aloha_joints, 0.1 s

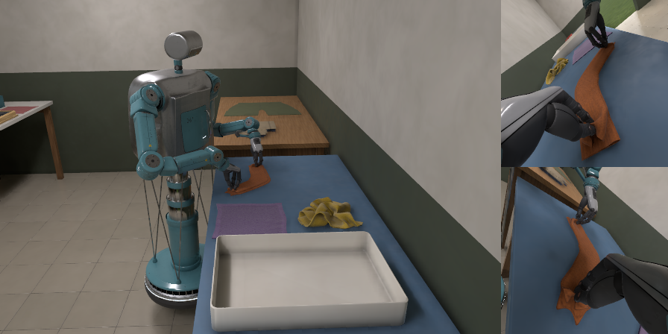R joints 37 37 -68 114 46 -51 -4, 352 -40 29, 1 5 -100, 34 94 5, 0, tips 15 38 125, 21 47 125, 5 49 126. L joints -17 13 17 126 49 -79 -47, 314 269 28, 4 -3 -100, -74 67 -5, 0, tips 15 -38 125, 21 -51 126, 2 -47 125. Torso joints 345. Base. Camera 1241 -1480 791, -45 81 -37, 88 48 -2
[-0.301, 0.235, 0.302, 2.201, 0.847, -1.373, -0.816, 0.00, 0.015, -0.038, 0.125, 0.021, -0.051, 0.126, 0.002, -0.047, 0.125, 0.652, 0.649, -1.180, 1.988, 0.801, -0.898, -0.072, 0.00, 0.015, 0.038, 0.125, 0.021, 0.047, 0.125, 0.005, 0.049, 0.126, 0.345, 0.000, 0.000, 0.000]

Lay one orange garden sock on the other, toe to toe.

[-0.310, 0.238, 0.311, 2.203, 0.856, -1.372, -0.821, 0.00, 0.016, -0.037, 0.122, 0.021, -0.060, 0.125, 0.003, -0.062, 0.125, 0.651, 0.658, -1.179, 1.992, 0.805, -0.895, -0.075, 0.01, 0.016, 0.034, 0.123, 0.021, 0.062, 0.126, 0.004, 0.064, 0.126, 0.345, 0.000, 0.000, 0.000]
